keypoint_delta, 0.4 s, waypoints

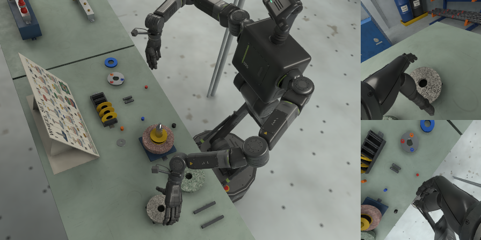R 12 1248 1162, 30 65 -70, -31 76 57, 12, tips 15 34 125, 24 60 125, 7 61 125, -10 40 66, -22 39 60. L 73 1384 496, -36 93 -9, -24 0 97, 96, tips 15 31 112, 21 -124 112, 4 -124 113, -13 -125 109, -29 -121 88. Base. Camera 2294, 9 82 56, 99 -11 0

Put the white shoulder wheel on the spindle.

R500500500502496497499503502t500500500i500500500r500500500l500500499 L499516501501501499501499499t500500500i500500500m500500500r500500500l500500500 B500500500
